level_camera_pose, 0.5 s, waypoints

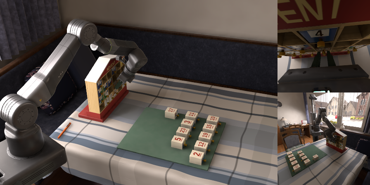R -160 1007 1743, -53 81 23, 40 0 91, 21. Base. Camera 1134, -2 52 85, 100 5 0
R460752686447581523540500591021 B500500500

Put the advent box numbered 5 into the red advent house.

R494752649453586521541500591053
